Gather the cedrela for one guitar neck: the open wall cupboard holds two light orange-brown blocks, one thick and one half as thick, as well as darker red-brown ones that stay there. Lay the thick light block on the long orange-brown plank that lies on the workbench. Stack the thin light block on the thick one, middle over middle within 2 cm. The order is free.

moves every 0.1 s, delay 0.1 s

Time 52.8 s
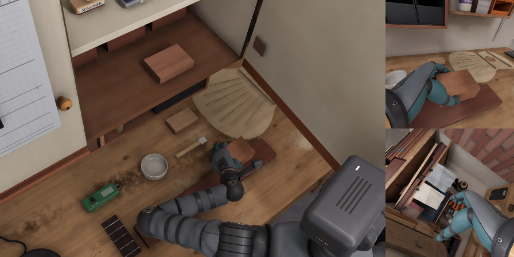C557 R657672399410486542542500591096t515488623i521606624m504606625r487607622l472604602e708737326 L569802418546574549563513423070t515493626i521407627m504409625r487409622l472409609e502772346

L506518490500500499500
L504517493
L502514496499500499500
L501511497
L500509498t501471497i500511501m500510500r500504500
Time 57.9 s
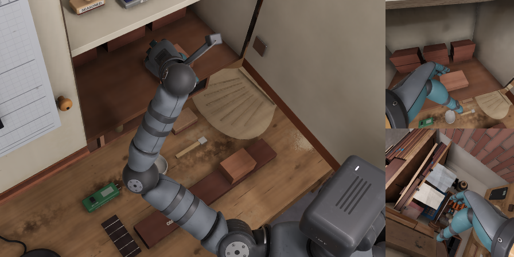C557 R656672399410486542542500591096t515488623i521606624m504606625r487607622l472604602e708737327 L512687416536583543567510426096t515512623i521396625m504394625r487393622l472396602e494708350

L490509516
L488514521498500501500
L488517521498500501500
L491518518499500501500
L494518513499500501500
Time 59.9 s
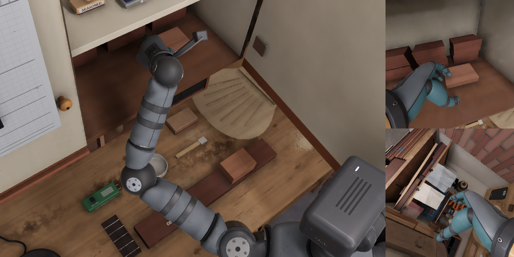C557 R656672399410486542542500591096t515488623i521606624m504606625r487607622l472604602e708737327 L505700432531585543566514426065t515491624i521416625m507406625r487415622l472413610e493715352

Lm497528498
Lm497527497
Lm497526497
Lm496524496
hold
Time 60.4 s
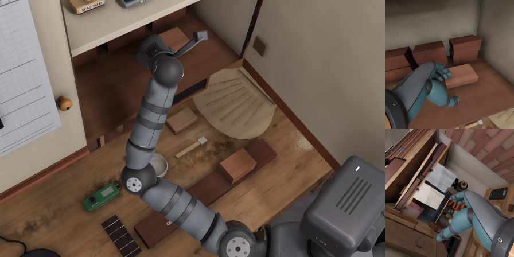C557 R657672399410486542542500591096t515488623i521606624m504606625r487607622l472604602e708737327 L506699432531584544566514426059t515491624i521416625m506417625r487415622l472413610e493715352

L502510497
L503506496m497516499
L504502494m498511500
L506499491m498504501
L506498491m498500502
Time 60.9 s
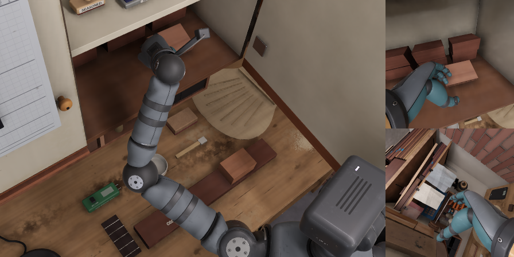C557 R657672399410486542542500591096t515488623i521606624m504606625r487607622l472604602e708737327 L507699430532586540566511425050t515491624i521416625m502435622r487415622l472413610e494713353

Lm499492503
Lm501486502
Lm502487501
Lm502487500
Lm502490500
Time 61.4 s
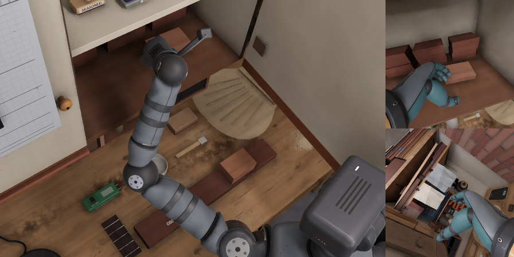C557 R656672399410486542542500591096t515488623i521606624m504606625r487607622l472604602e708737327 L508698429533586539566509425057t515491624i521416625m503421625r487415622l472413610e494713353

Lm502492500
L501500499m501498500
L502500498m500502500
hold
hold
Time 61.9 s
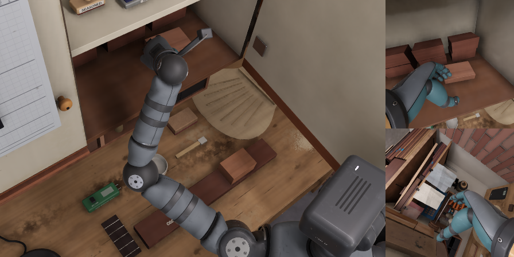C557 R656672399410486542542500591096t515488623i521606624m504606625r487607622l472604602e708737327 L509698429533586539566509425061t515491624i521416625m504415625r487415622l472413610e494713353

hold
L500497500t500505500i500494500m500495500r500495500l501498500
L500494501t500511500i500489500m500489500r500489500l501493498
L500493503500501500500t500516500i500484500m500484500r500484500l500488495
L500493505t500517499i500487500m500483500r500484500l500487494
L499494507501501500500r500489500l500492496
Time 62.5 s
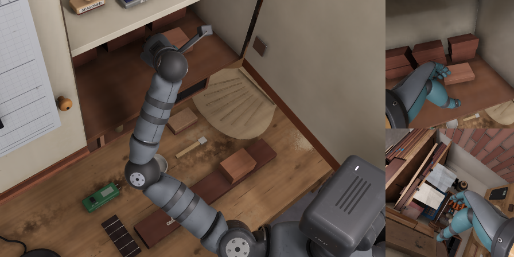C557 R656672399410486542542500591096t515488623i521606624m504606625r487607622l472604602e708737327 L508696430533586539566508425082t515501625i521405626m504405625r487404622l473407608e495711354

L499496509501502500500i500495499l499493497
L498498510l499495497
L498499511500502501500
L498499511500502501500
L498500511500502500500
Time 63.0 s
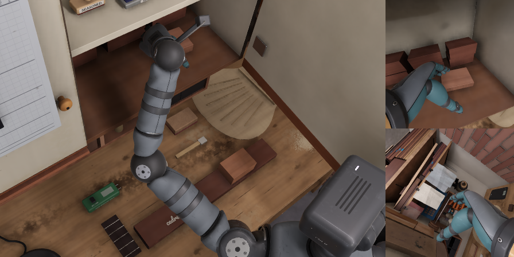C557 R656672399410486542542500591096t515488623i521606624m504606625r487607622l472604602e708737327 L508694437534586538563509423096t515512623i521396625m504394625r487393622l472396602e499708358

L497500511501502500500l500501501
L497501510501502500500
L497502510501502500500l500500501
L498503510500502500500l500499500
L499505508
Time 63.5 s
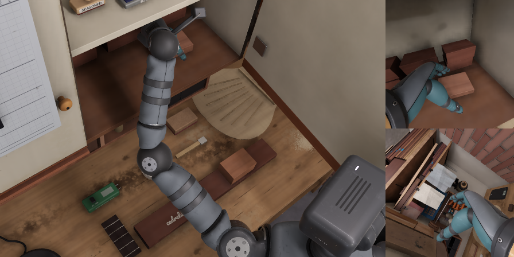C557 R656672399410486542542500591096t515488623i521606624m504606625r487607622l472604602e708737327 L506695443536586537560509420096t515512623i521396625m504394625r487393622l472397603e501707361

L500508506500501500500e500501500
L501509504e498504498
L501509501
L501509500
L501508500
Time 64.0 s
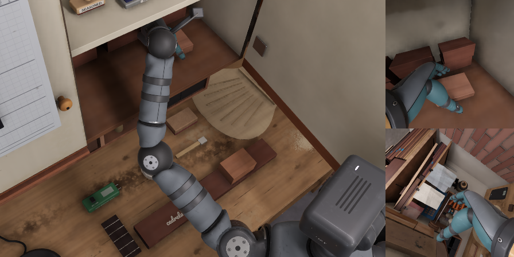C557 R656672399410486542542500591096t515488623i521606624m504606625r487607622l472604602e708737327 L506699447537586536558509419096t515512623i521396625m504394625r487393622l472396602e501709361

L501507499
L501505499
L501502499
hold
hold
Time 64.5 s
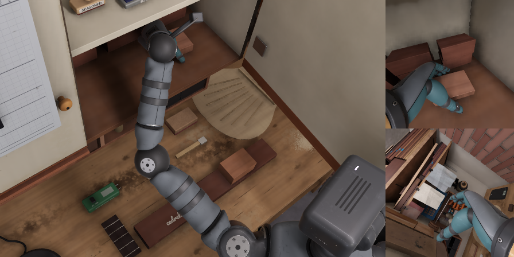C557 R656672399410486542542500591096t515488623i521606624m504606625r487607622l472604602e708737327 L507703447537586536558509419096t515512623i521396625m504394625r487393622l472396602e500711361

Lt500489502i500506501m500506500r500506500l500504502
Lt500484502i500511501m500511500r500511500l501508504
Lt500485501i500510500m500512500r500511500
Lt500489500i500506499m500512500r500511500l500496498
Lt500497500i500507499m500512500r500511500
Lt500494500i500502500m500501500r500505500l500497498
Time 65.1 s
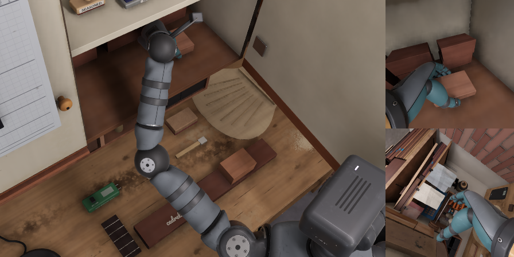C557 R656672399410486542542500591096t515488623i521606624m504606625r487607622l472604602e708737327 L507703447537586536558509419073t515496625i521407626m504408625r487408622l472399604e500711361

Lt501476499i500509501m500502500r500501500l500499500
Lt502458493i499515500m500504499r500502500l500501500
Lt502457491i499521500m500509499
Lt502459491i499524499m500513499r501506500
L501497497i500526499m501515499l500506504
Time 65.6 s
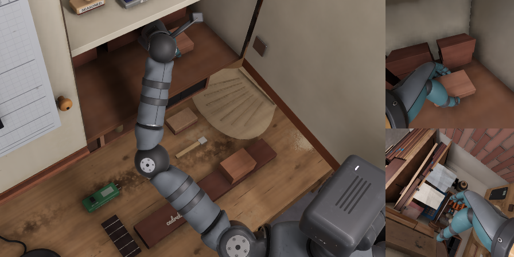C557 R656672399410486542542500591096t515488623i521606624m504606625r487607622l472604602e708737327 L507703447537586536558509419069t516492625i521407626m504407625r487408622l472398603e500711361

L503492496l500514507
L505488494t500462492i500524499m501513499l500511505
L507489491t499467494i500519500m500511499r500505500l501499499
L506493492t497471495i500515500m500508499l501500500
L503496495t496475497i500512500m500506499r500503500
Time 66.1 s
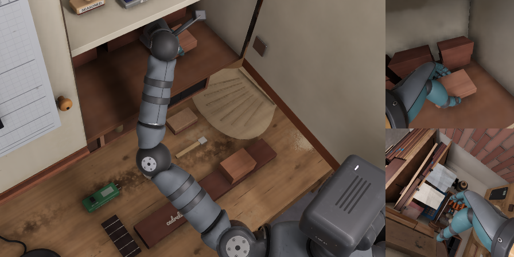C557 R656672399410486542542500591096t515488623i521606624m504606625r487607622l472604602e708737327 L508699445536586536558509419069t518493625i521409626m504410625r488410622l472406607e501709361

Lt496476497l499500500
Lr500503500l499499499
Lt498471496i500515500m501507499
L504498495t499464494i500518500m501509499r501504500l499500500
L511496489501500499500t500460492i500520499m501510499r501505500l499501500
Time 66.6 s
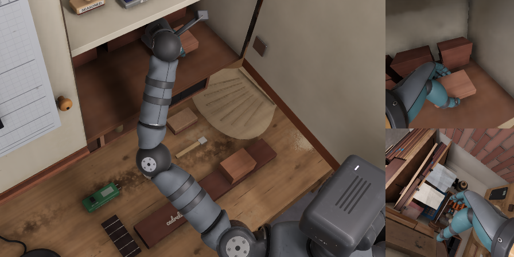C557 R656672399410486542542500591096t515488623i521606624m504606625r487607622l472604602e708737327 L509698444537586536558509419070t515494624i521409625m504409625r487409622l473404607e501709361

L519492481l499500500
L526490474501501498500
L532489470502501498500t499462493l499500500
L535490467502501498500t499465494i500518500m501509499l499499500
L537492465501501498500t499468495i501516500m501508499r500504500
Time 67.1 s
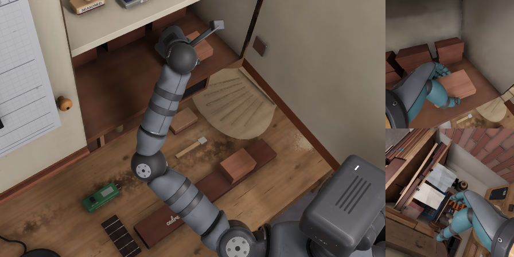C557 R656672398410486542542500591096t515488623i521606624m504606625r487607622l472604602e708737327 L522694432539584538558510419069t515494625i521410625m504409625r488410622l472404607e497710357

L538495464501501498500t498471496i501514500m500507499l499498499e498496494
L538501465501500498500t499474497i500513500m500507500r500503500l499497499e498496494
L538507466t499475498m500506500l499496498
L536516470500500499500t500476498i500512501
L534527477t501473497i500514501m500508500l501502501
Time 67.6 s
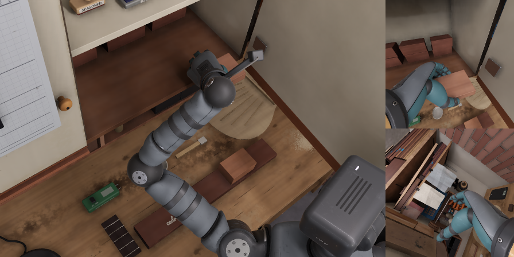C557 R656672399410486542542500591096t515488623i521606624m504606625r487607622l472604602e708737327 L540694414541582540559510420070t514494624i521409625m504409625r488408622l471401605e496709354

L528537486499500499500t502465494i500518500m500510499r500505500
L521543495t503458491i500522499m500512499r500506500
L515546501498500499500t503457491i500523499l500502501
L511548505498499499500t503456490i500524498m501513498r500507500
L509549508t503457490e496515499
